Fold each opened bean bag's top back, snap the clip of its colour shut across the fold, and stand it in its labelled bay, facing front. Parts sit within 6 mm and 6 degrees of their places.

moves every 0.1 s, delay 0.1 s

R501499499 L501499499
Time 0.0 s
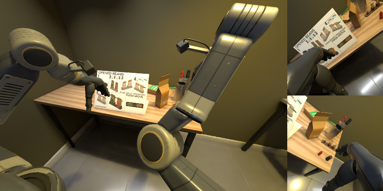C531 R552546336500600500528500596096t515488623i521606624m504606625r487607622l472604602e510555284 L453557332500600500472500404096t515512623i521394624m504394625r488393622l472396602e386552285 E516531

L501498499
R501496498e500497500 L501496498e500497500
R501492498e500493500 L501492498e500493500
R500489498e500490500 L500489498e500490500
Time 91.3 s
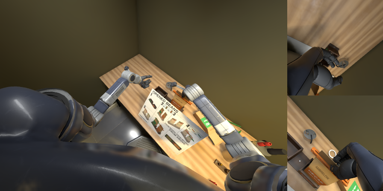C561 R571648334500600498555502584000t515541623i520553625m503550624r487546621l472550609e600610247 L512650373583521552519402509031t515476625i524430626m506430625r490460566l478461559e432622286 E517561

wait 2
Rt501518492i500489495m501496498r500499500
Rt500501500i500499500m500499500r500500501
Rt500499500i500501500m500502500r500502500l500502500
Rt500498500i500503500m500503500r500504500l500503500
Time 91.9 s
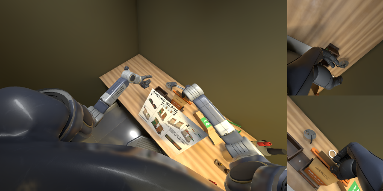C561 R570649334499600498555502584000t515538624i520554626m503550624r487547621l472550609e600610247 L512650374583521552519402509031t515476625i524430626m506430625r490460566l478461559e432622286 E517561

Rt500498500i500504500m500504500r500504499l500505500
Rt500493500i500508500m499510501r500512500l500511500
Rt500483500i500515500m500513500r499523502l500520500
Rt500477499i500516500m501517501r500518501l500516501
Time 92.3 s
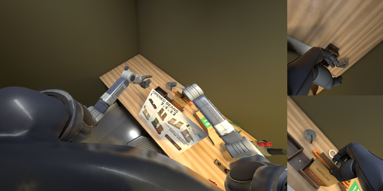C561 R570649334499600498554502584023t515526624i520566625m502563624r487565622l472567609e600610247 L512650373583521552519402509031t515476625i524430626m506430625r490460566l478461559e432622286 E517561

Rt500488500m501514501l500511500
Rt500497500i501505500m501509501r501506499l501507500
hold
Rm501501500r500504500
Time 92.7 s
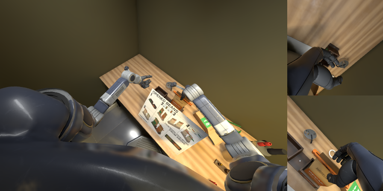C561 R570649334499600498554502584041t515518624i521574626m503574625r488573621l473576609e600610247 L512650373583521552519402509031t515476625i524430626m506430625r490460566l478461559e432622286 E517561

Rl500501500
hold
R500495499
R500489499
R499482499
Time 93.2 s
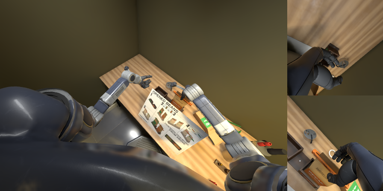C561 R571648334499600498555502584040t515519624i521574626m504574625r487575622l473577609e600610248 L512650373583521552519402509031t515476625i524430626m506430625r490460566l478461559e432622286 E517561

R499476499
R500475499e507491510
R500478500
R500485500
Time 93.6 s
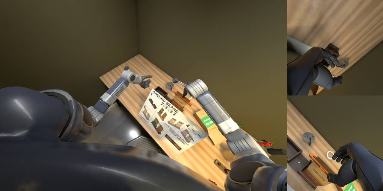C561 R571638334500600498555502584040t515519624i521574626m504574625r487575622l473577609e602607252 L512650373583521552519402509031t515476625i524430626m506430625r490460566l478461559e432622286 E517561

R500493499
hold
hold
hold
Rt500494501i500509500m500504500r500501500
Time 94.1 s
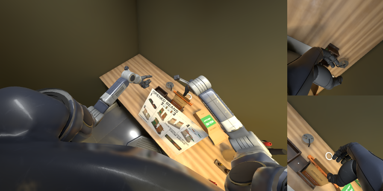C561 R571635334499600498554502584040t515519624i521574626m504574625r487575622l473577609e603606252 L512649373583521552519402509031t515476625i524430626m506430625r490460566l478461559e432622286 E517561

Rt498476500i500526497m500517499r500510500l499504500
Rt499459493i500543489m500536494r500526498l498516497
Rt500455483i500540486m500543488r500544489l498530490
Rt500469483i500529484m500536485r500541485l497539479
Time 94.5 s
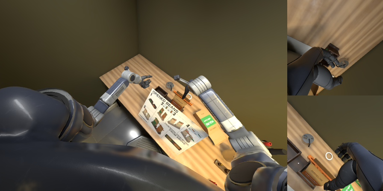C561 R571635334499600498554502584096t514479619i521616617m504609620r487602619l471594606e603606252 L512650373583521552519402509031t515476625i524430626m506430625r490460566l478461559e432622286 E517561

Rt498485488i500514490r500527487l499528481
Rt501495495m500509493r500513492l501514488
Rt501498498r500505496l500507492
R502499500t502503503i500496503m500496504r500495504l502496504
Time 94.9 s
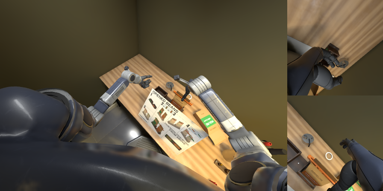C561 R571635334499600498554502584096t515464607i521630607m504629608r487630605l470623586e603606252 L512650373583521552519402509031t515476625i524430626m506430625r490460566l478461559e432622286 E517561

R514498505501502501500t500511509i500488510m500489510r500487510l502489511
R529497510502506501500t500512509m500489509l502490510
R543499512502509501500t500510507i500489509m500488509r500489508l501496504e508495494
R553502510502512502500t500506504i500495504m500495504r500495503l500496503e509495490
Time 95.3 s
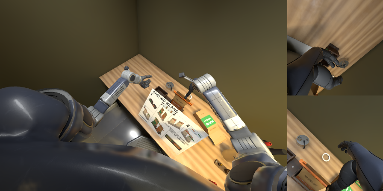C561 R582635338498600500561501579096t515476616i521618617m504617619r487617616l472613596e605605250 L512649373583521552519402509031t515476625i524430626m506430625r490460566l478461559e432622286 E517561

R558508502503513502500t500504502i500494504m500495503r500496503e506500482
R556516492504513502500t500504502r500498501e502506475
R550523480503514501500t500501501i500495502m500497501e497512468
R544528471503513501500t500507502i500491503m500495501e491516464
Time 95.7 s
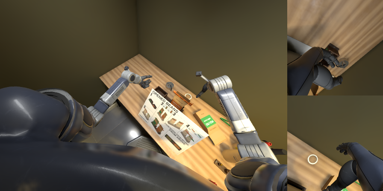C561 R606642335495600505576501565096t515481620i521612621m504613622r487613618l472610598e605607240 L512650373583521552519402509031t515476625i524430626m506430625r490460566l478461559e432622286 E517561

R538533465503511501500t500498499i500500499m500499500e485519460
R532536460503510501500t500499500i500503499m500501500e480519459
R526537457502510501500e474518460
R522537455502509501500e470516462
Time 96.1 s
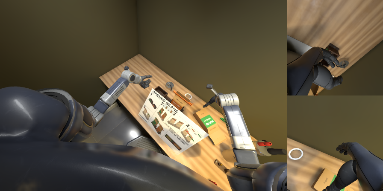C561 R621657319494599509585500552096t515481620i521612621m504612622r487613618l472610598e597615221 L512649373583521552519402509031t515476625i524430626m506430625r490460566l478461559e432622286 E517561

R519537454501508501500e468513465
R517536455501507501500e470510469
R513531462501506501500e476505476
R509523471501505500500e489499481
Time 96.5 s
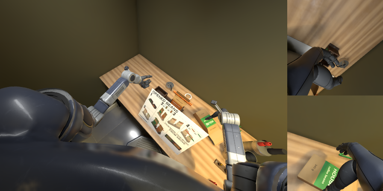C561 R629673301494599513590500543096t515481620i521612621m504612622r487613618l472610598e584620208 L512650374583521552519402509031t515476625i524430626m506430625r490460566l478461559e432622286 E517561

R505512483
R501504493
hold
hold
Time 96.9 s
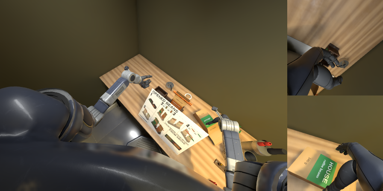C561 R630676297494599513591500541096t515481620i521612621m504612622r487613618l472610598e583619204 L512650374583521552519402509031t515476625i524430626m506430625r490460566l478461559e432622286 E517561

hold
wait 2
R499498500
hold
hold
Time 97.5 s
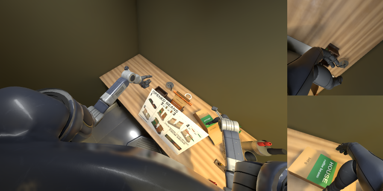C561 R630676297494599513591500541096t515481620i521612621m504612622r487613618l472610598e583619205 L512650374583521552519402509031t515476625i524430626m506430625r490460566l478461559e432622286 E517561

hold
R499508500e507497501
R498517500e511495502
R498523501e505499505
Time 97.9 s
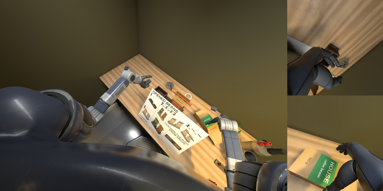C561 R630680298494599513591500541096t515481620i521612621m504612622r487613618l472610598e585618205 L512650374583521552519402509031t515476625i524430626m506430625r490460566l478461559e432622286 E517561

R498525502
R498525502
R498523502500500500500
R498518502
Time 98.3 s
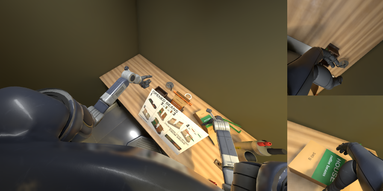C561 R629691299494599513591500541096t515481620i521612621m504612622r487613618l472610598e584620208 L512650374583521552519402509031t515476625i524430626m506430625r490460566l478461559e432622286 E517561

R498513501
R499507500
hold
hold
